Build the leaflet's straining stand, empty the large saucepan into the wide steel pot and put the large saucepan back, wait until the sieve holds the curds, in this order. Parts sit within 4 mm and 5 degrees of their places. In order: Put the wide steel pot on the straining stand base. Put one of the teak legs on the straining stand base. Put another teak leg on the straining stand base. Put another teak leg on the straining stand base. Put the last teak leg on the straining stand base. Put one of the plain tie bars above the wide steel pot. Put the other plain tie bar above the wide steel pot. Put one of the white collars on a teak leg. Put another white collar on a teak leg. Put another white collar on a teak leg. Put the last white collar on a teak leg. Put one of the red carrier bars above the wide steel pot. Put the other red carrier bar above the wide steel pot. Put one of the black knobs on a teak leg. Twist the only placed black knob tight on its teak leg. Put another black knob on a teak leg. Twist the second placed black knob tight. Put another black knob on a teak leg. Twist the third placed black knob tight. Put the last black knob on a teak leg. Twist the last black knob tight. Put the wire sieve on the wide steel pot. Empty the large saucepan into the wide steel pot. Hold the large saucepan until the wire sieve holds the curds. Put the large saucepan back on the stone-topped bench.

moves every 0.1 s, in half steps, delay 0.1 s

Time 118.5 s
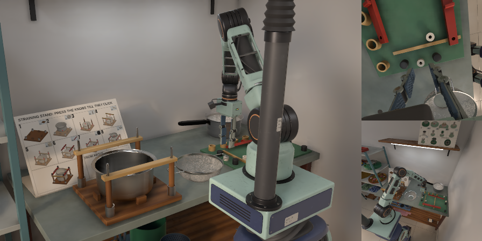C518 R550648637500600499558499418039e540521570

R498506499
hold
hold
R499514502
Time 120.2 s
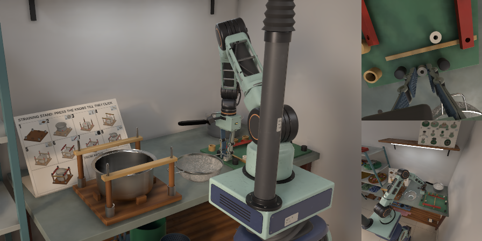C518 R550662637500600500558500419022e539529577

hold
hold
hold
R500482500
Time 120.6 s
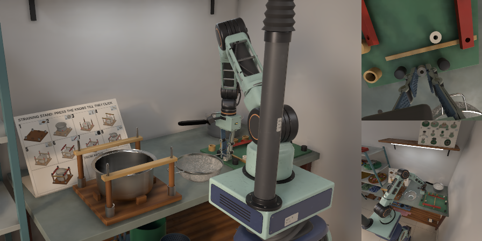C518 R550662637500600500558500419021e539529577

R498462499
R493436496
R484418492
R466408483
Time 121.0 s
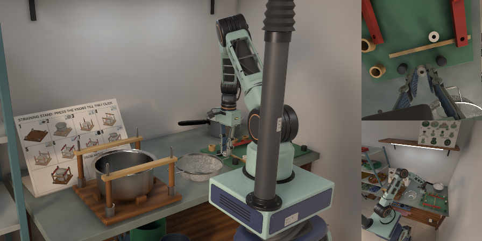C518 R549654637500600500558500419021e539524573

R450410475
R431426468
R417442461
R406456456
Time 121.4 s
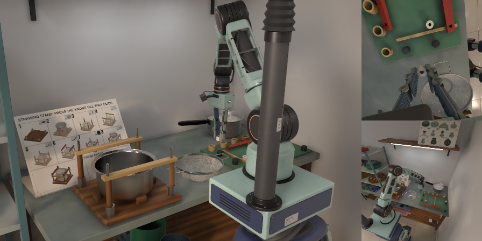C518 R539636632500600500558500419021e536514560

R402464454
R404470455
R402472454
R402470454
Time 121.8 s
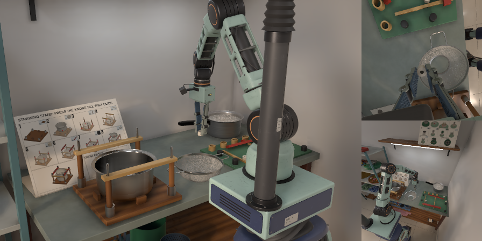C518 R518627623500600500558500419021e530509550

R402470454
R401470456
R402472454
R402472454e470502470
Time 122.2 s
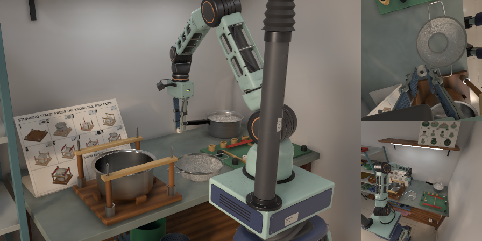C518 R497620613500600500558500419021e525507541

R402470454
R402470454
R402470454
R404472455
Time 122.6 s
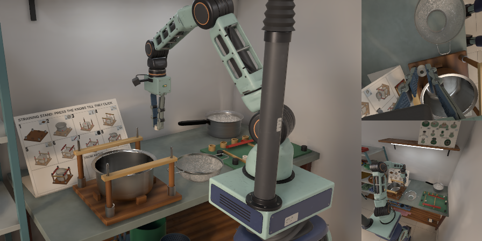C518 R475614603500600500558500419021e519508535

R402472454
R402472454
R404470455
R402470454
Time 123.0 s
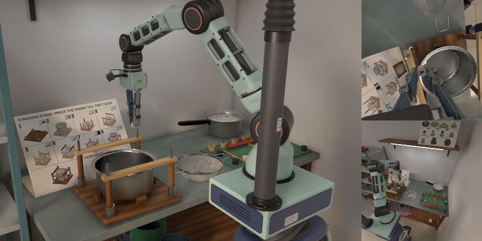C518 R454608594500600500558500419021e511511532

R400470453
R402472454
R404476455
R400486453
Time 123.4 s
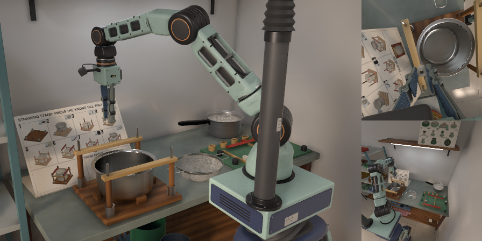C518 R433601584501600500558500419021e502519531

R404506455
R422536464
R447558476
R472556489
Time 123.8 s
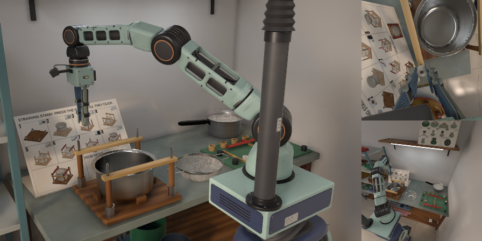C518 R413602575501600500558500418021e489533531

R488540496
R497520501
hold
hold
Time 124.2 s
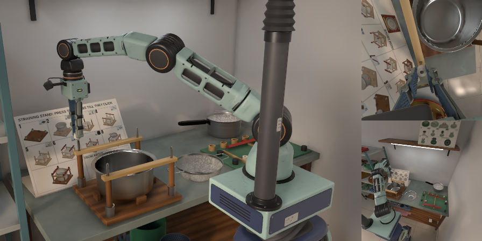C518 R409611573500600500558500419021e487537531

hold
R502500501
R502504501
R501508503501500498500
R501510503
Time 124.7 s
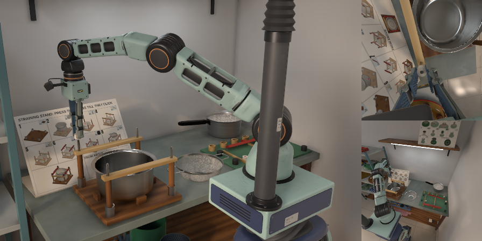C518 R410612574500600500558500419021e487537531

R501512503
R502512501
R500512500
R498510499
